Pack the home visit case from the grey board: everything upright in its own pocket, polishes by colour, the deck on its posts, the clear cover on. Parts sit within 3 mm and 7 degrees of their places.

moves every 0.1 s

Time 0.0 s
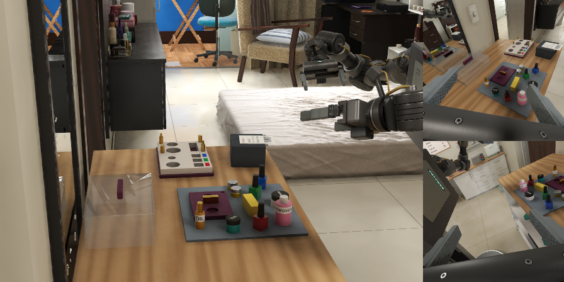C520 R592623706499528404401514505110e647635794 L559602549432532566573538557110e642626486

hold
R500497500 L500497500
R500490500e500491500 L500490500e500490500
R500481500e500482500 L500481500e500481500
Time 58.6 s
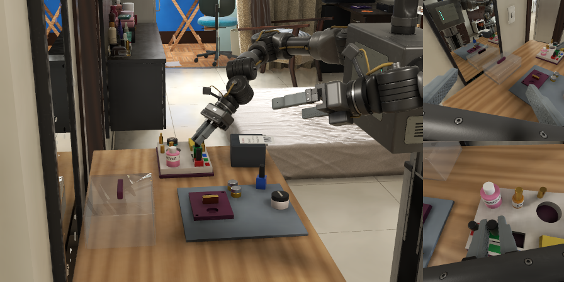C520 R489665686436568464451499587016e552604772 L539587524420532550559538571110e633612479

hold
hold
hold
R500502499
R500504499500499501500
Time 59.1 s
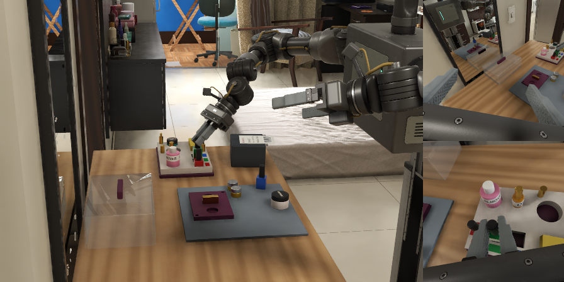C520 R489665686436568464451499587016e552605772 L539587524420532550559538571110e633612479

R500506499
R500506500
R500508500
R500510500
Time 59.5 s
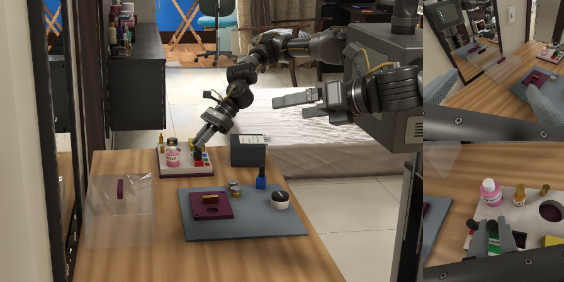C520 R489668686435567463450499587016e552607772 L539587524420532550559538571110e633612479

R500512501
R500509501
R500506501
hold
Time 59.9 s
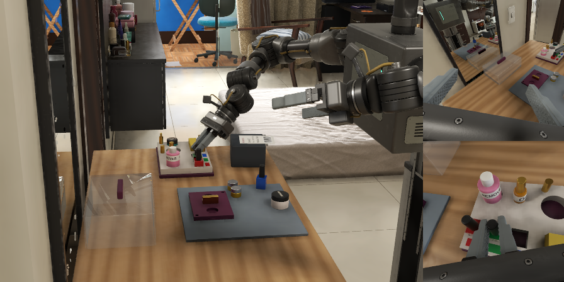C520 R489671686435567463450499587016e553609772 L539587524420532550559538571110e633612479

hold
hold
R500502501500500499510
R500502501500500500507
hold
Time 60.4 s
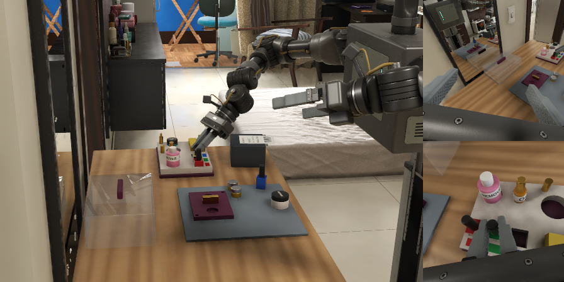C520 R489671686435567463450500587016e553609772 L539587524420532550559538571110e633612479

hold
R500501500501500499500
hold
hold
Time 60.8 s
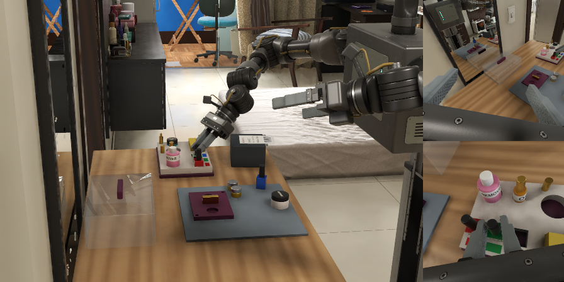C520 R489672686436567463450500587023e553609772 L539587524420532550559538571110e633612479

R500500500
hold
hold
R500485500
R500471500
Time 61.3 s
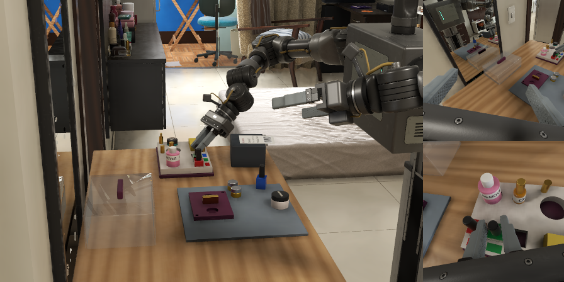C520 R489668686435567463450500587023e553608772 L539587524420532550559538571110e633612479

R504462497500497500500
R511463492500493500500
R520473485499487500500
R527485480499483501500
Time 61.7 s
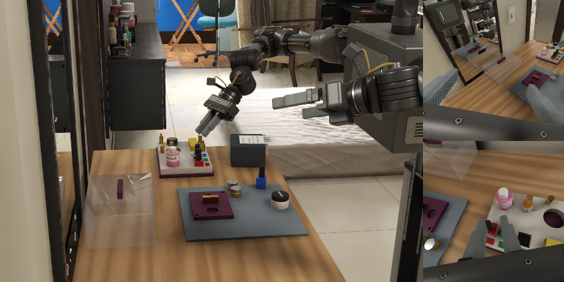C520 R495656682440567455440500580023e553601774 L539587524420532550559538571110e633612479

R532495477499480501500
R533499477498479501521e507499504
R534502477498479500500e506502505
R534503477498479500500e503502501
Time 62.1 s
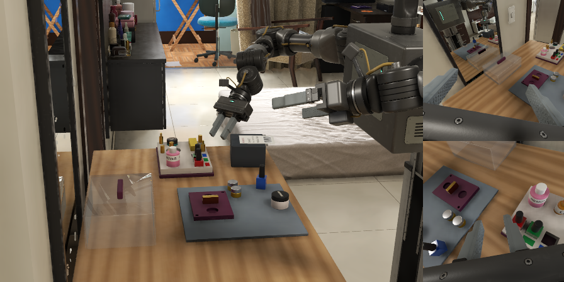C520 R508655673454565439420500560040e555601776 L539587524420532550559538571110e633612479

R534505477498479500500e501506499
R534504477498479501500
R535505478498479501500
R535505478499479501500
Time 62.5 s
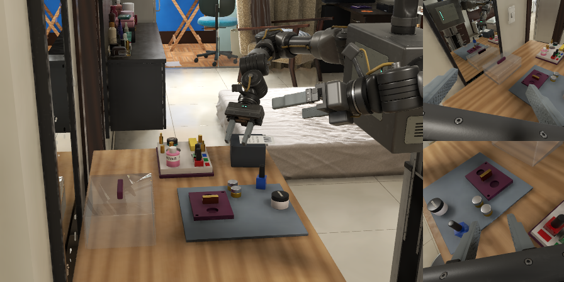C520 R521657664473563427406500535044e555604775 L539587524420532550559538571110e633612479

R535505478499479500500
R533505479499480500500
R530504482498482500500
R526504485498484500500
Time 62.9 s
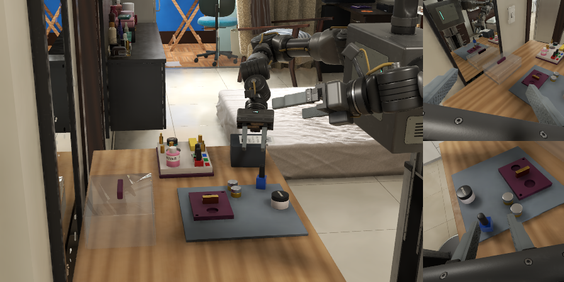C520 R534659656493562422400500510044e552607772 L539587524420532550559538571110e633612479

R520503489499488500500
R513502493500492500500
R506501496
hold
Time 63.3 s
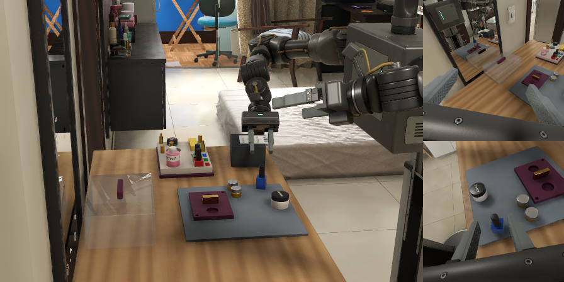C520 R539660653500561421400500500044e549608769 L539587524420532550559538571110e633612479

R500500500
hold
hold
R500509490500499500500
R500519480500498500500
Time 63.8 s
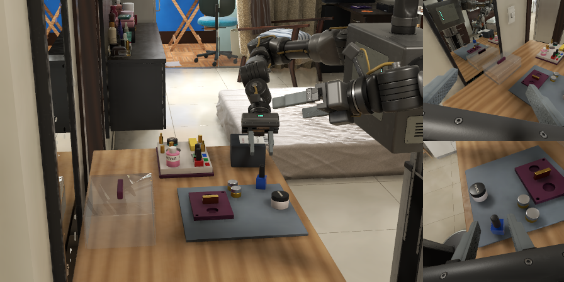C520 R539662651501561421400500499044e548609768 L539587524420532550559538571110e633612479

R500526477e484519479
R499525482e490518484
R500519490e495512490
R501513496
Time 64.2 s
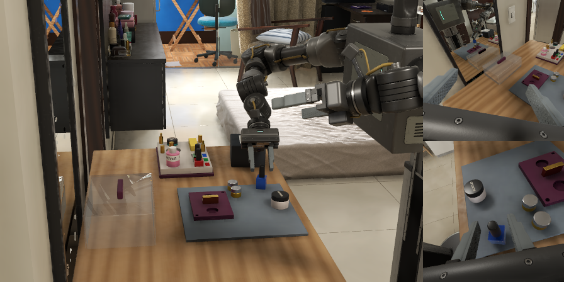C520 R539671645502561421400501498044e544616761 L539587524420532550559538571110e633612479

hold
hold
R500500500
R500500500500499500467
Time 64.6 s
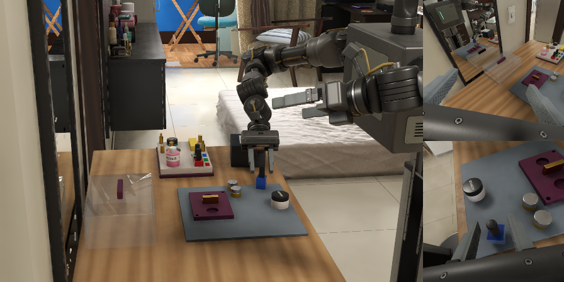C520 R539672645502562421400500498044e544617761 L539587524420532550559538571110e633612479

hold
hold
hold
hold
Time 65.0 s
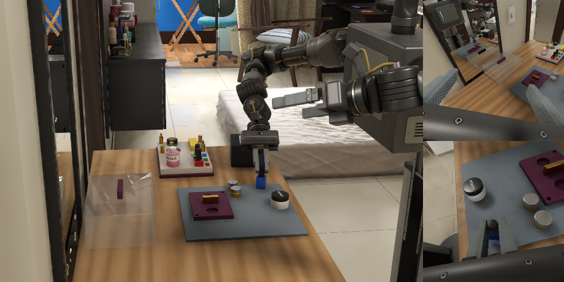C520 R539672645502561421400500497016e543617761 L539587524420532550559538571110e633612479

hold
hold
R500500500500500500494
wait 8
R494488506500504500500
R487477512500509500500
R478472521500515501500
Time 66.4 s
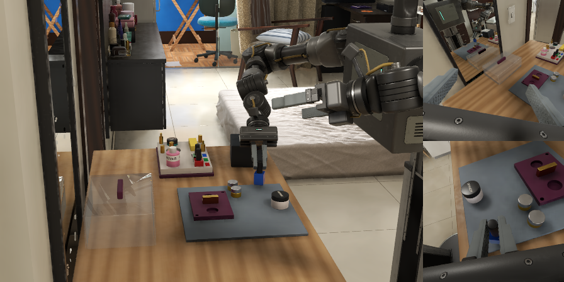C520 R536668647498562421400500503015e545614763 L539587524420532550559538571110e633612479

R473476526500518500500
R469480529500521500500
R468483530499521500500
R468485530500521500500
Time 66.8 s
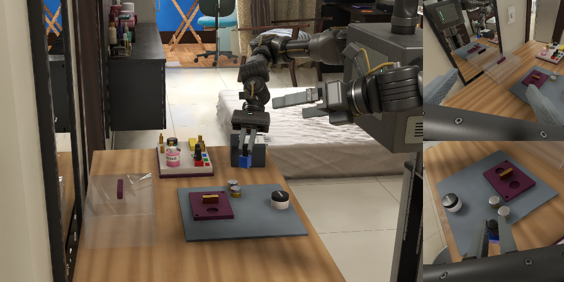C520 R525659658477561424404500529015e552608771 L539587524420532550559538571110e633612479

R469485530500520500500
R469485530500521500500
R469486530500521500500
R469486531500521500500
